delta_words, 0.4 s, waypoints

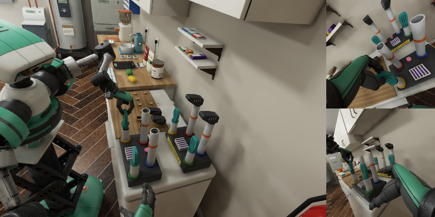R -30 680 341, -34 45 83, 72 -45 53, 96, tips 15 -12 123, 21 106 124, 4 106 125, -13 107 122, -28 104 102. L -125 592 732, 0 100 0, -92 0 -40, 11, tips 15 -33 124, 24 -59 125, 7 -59 125, -10 -43 56, -22 -42 51. Base. Camera 857, 7 60 80, 99 -12 0

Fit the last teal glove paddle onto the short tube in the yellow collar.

R away 1t500500500 L down 3 away 1 tipaway 0 close 11t503480493i498511496m498509496r500500500l500500500 B500500500
